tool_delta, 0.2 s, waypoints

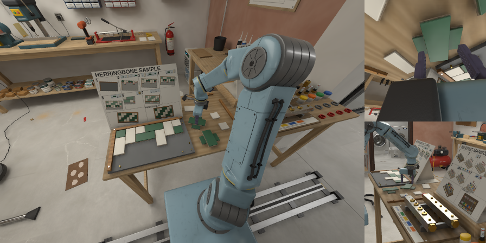R 94 485 505, 1 100 1, -27 1 -96, 59. Base. Head -15 47. Camera 533, 0 73 68, 100 0 0

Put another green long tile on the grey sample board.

R499499513499500499500 B500500500
